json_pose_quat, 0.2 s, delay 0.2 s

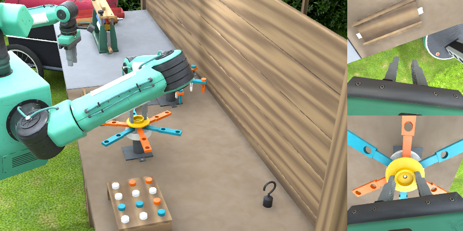R 504 -50 152, 1 1 -100, -99 11 -1, 42. L 438 343 256, 1 -1 -100, -77 -64 0, 28. Base. Camera -304 -1392 1038, 51 71 -49, 81 -58 1
{"right": {"position": [0.504, -0.050, 0.152], "rotation": [0.007, -0.668, 0.744, 0.003], "gripper": 0.042}, "left": {"position": [0.438, 0.343, 0.256], "rotation": [0.002, 0.906, -0.423, 0.005], "gripper": 0.028}, "base": [0.000, 0.000, 0.000]}

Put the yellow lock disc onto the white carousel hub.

{"right": {"position": [0.504, -0.051, 0.139], "gripper": 0.032}, "left": {"position": [0.438, 0.343, 0.255]}}
